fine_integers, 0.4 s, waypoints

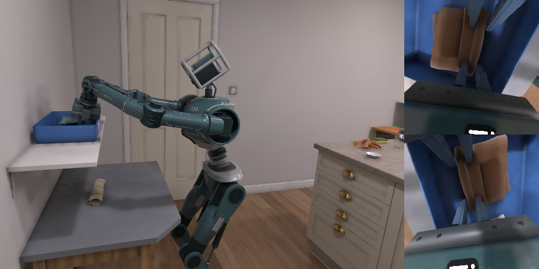R 631 -58 1134, 24 22 -95, 97 4 25, 19. L 626 34 1131, 24 -18 -95, -97 -4 -24, 19. Base. Camera 532 1320 1426, -33 -91 -24, -94 33 4
63105,-5802,113413,21030,22428,5083,1947,62647,3382,113068,-21855,21548,-4681,1933,0,0,0

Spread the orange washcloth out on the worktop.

57472,-6994,125231,20048,20867,6206,3349,57621,4904,124988,-20219,20869,-5953,3334,8,-13,-1
